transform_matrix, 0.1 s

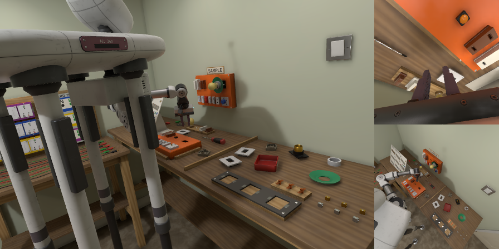R 714 94 104, 26 17 -95, -55 84 0, 26. Base. Camera -395 -673 465, 80 54 -26, 53 -84 -13
matrix: -0.797 -0.546 0.259 0.714 -0.520 0.838 0.166 0.094 -0.308 -0.002 -0.952 0.104; gripper: 0.026
base: 0.000 0.000 0.000

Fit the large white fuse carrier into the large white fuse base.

matrix: -0.891 -0.130 0.434 0.786 -0.121 0.991 0.048 0.080 -0.437 -0.010 -0.900 0.105
